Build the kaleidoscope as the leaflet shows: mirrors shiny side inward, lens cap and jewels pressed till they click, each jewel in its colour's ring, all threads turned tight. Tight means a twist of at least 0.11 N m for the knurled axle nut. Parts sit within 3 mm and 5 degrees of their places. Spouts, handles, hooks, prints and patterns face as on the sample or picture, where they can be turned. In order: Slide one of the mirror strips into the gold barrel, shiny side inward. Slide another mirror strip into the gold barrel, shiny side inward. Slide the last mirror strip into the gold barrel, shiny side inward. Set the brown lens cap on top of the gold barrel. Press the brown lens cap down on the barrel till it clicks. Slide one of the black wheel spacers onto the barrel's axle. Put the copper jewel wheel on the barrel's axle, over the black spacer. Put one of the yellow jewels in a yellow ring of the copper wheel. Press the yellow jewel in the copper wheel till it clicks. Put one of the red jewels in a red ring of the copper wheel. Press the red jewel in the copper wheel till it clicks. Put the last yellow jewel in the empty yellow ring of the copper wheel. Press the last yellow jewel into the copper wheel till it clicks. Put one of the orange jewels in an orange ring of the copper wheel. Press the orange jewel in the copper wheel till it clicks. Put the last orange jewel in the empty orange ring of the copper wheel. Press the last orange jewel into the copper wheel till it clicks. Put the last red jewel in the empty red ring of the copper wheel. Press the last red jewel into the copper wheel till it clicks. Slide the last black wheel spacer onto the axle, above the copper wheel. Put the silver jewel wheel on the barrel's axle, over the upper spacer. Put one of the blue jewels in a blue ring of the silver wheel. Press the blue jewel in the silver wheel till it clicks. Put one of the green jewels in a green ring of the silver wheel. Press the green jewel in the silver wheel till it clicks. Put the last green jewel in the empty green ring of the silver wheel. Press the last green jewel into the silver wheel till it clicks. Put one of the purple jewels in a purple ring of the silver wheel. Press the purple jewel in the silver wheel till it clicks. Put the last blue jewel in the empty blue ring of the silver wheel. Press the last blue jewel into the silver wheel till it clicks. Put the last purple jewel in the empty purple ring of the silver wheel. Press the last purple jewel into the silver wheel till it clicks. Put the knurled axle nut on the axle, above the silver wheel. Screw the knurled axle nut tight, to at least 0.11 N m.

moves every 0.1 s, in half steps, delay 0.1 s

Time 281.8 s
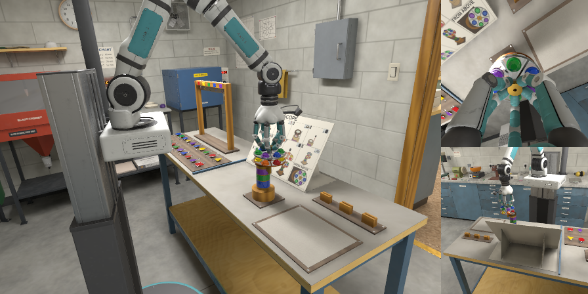C519 R542581478500600500416500445022t500482646i519495646m512516646r490516646l482496646e470447470

R497498499500494500500t500499500i500499500m501500500r500501500l500499500
R497498499500492500500i501500500
R497498499500488500500i501500500m500501500r500501500l499500500
R497498499500480500500t500499500m500501500r500501500
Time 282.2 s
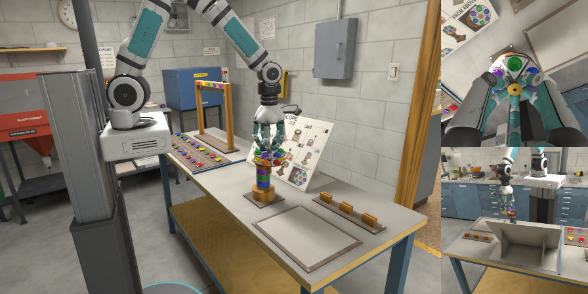C519 R542581478500600500419500441025t500480646i521494647m514517646r489517647l481494647e469447470

R497498499502460499500t500498500i501499500m501502500r499502500l497500500
R497498499502436499500t500497500i502498500m502502500r498502500
R497498499500416500500i502498499
R497498499500402500500m500500499
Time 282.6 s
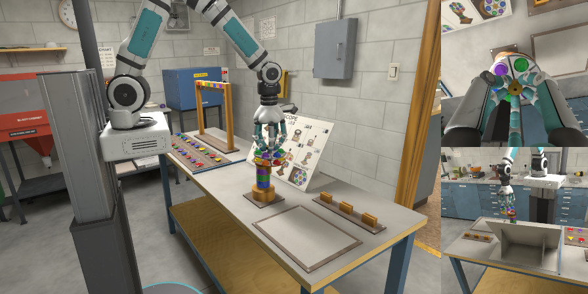C519 R542581478500600500446500416029t500478647i522494647m514519646r488519647l478495647e469447469

R497498499500396500500t500499500i500499500m499500500l499499500
R499498498500394500500r499500500
R499500498500394500500
R497500497500396500500l500499500
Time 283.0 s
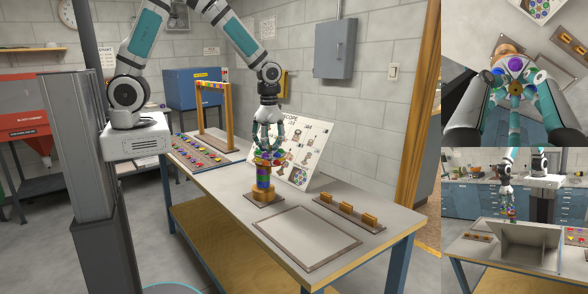C519 R542581478500600500520500402031t500477647i523492646m514519646r487519647l477494647e469447470

R497498497500396500500
R499498496500394500500
R499498496500394500500
R499498498500394500500
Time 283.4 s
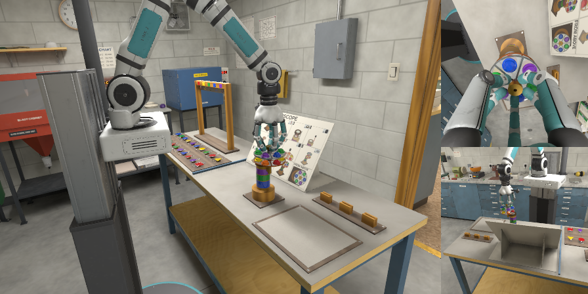C519 R541581478500600500583500444031t500477647i523492646m514519646r487519647l477493647e469446469

R497498499501394502500
R497498499501396502500t500499500
R499500498502396499500
R499498498502394499500
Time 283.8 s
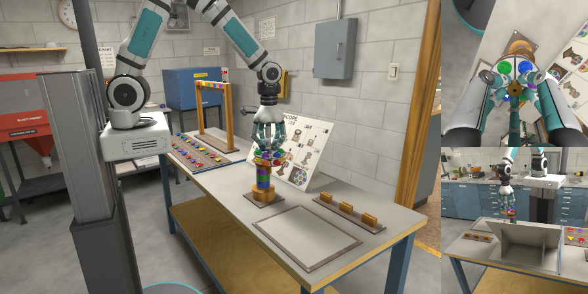C519 R541581478500600500598500519031t500476647i523492646m514519646r486519647l478493647e469447469

R499498496500394500500
R499498498500394500500
R499498498500394500500
R499498498500396500500
